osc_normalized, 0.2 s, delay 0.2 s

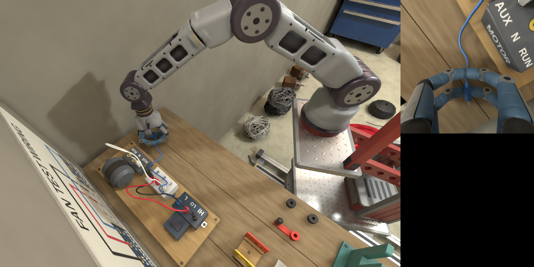R 923 228 23, -7 12 -99, 87 48 0, 0, tips 19 -7 132, 18 5 132, -18 13 130, -18 -12 130. Base. Camera 614 605 655, 18 -57 -80, -97 -24 -5

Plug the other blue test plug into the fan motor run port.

[0.013, 0.024, 0.100, 0.170, -0.029, -0.095, 1.00, 0.000, 0.000, 0.000, 0.000, -0.006, -0.004, 0.000, 0.000, 0.000, 0.000, 0.009, -0.003, 0.000, 0.000, 0.000]
